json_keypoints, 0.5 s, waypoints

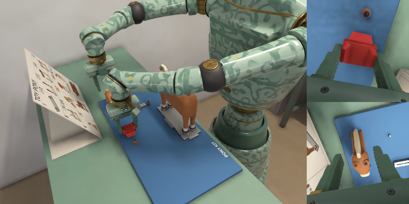R 589 -256 116, -1 0 -100, -100 0 1, 49. L 587 -46 49, 0 0 -100, 100 -6 0, 50. Base. Camera 740 539 657, -32 -70 -64, -87 48 -8
{"right": {"points": [590.2, -256.4, 236.2, 624.0, -256.0, 115.9, 554.6, -255.7, 116.5]}, "left": {"points": [587.7, -46.4, 169.0, 622.5, -48.5, 48.9, 552.2, -43.9, 49.1]}, "base": [0.0, 0.0, 0.000]}

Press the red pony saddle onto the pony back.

{"right": {"points": [590.1, -256.3, 236.4, 623.9, -255.9, 116.1, 554.5, -255.6, 116.6]}, "left": {"points": [545.8, -38.9, 280.5, 569.7, -56.4, 160.3, 521.4, -19.6, 160.6]}}
